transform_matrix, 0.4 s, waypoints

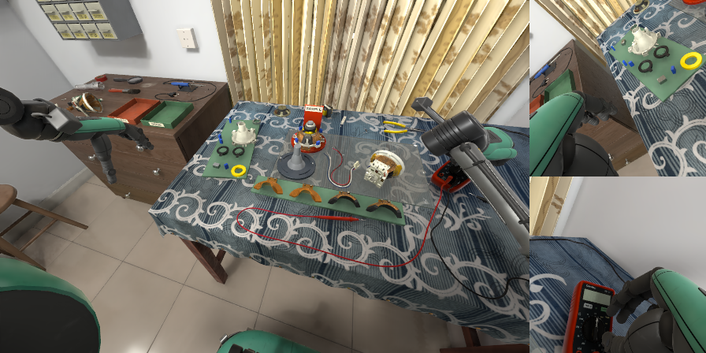R 656 -308 111, 33 -25 -91, 40 -83 38, 17, tips 15 31 124, 23 63 125, 6 63 125, -10 40 66, -22 39 60. L 400 451 171, 0 0 -100, -100 0 0, 96, tips 15 12 123, 21 -106 124, 4 -106 125, -13 -107 122, -28 -104 102. Base. Head 18 36. Camera 173 27 469, 63 25 -74, 30 -95 -7
right matrix: 0.853 0.404 0.331 0.656 0.493 -0.832 -0.255 -0.308 0.172 0.380 -0.909 0.111; gripper: 0.017; thumb: 0.015 0.031 0.124; index: 0.023 0.063 0.125; middle: 0.006 0.063 0.125; ring: -0.010 0.040 0.066; little: -0.022 0.039 0.060
left matrix: 0.000 -1.000 -0.001 0.400 -1.000 0.000 -0.001 0.451 0.001 0.001 -1.000 0.171; gripper: 0.096; thumb: 0.015 0.012 0.123; index: 0.021 -0.106 0.124; middle: 0.004 -0.106 0.125; ring: -0.013 -0.107 0.122; little: -0.028 -0.104 0.102
base: 0.000 0.000 0.000
head: 0.315 0.627

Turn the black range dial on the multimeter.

right matrix: 0.598 0.738 0.313 0.662 0.800 -0.528 -0.285 -0.313 -0.045 0.421 -0.906 0.105; ring: -0.010 0.040 0.065; little: -0.021 0.039 0.060
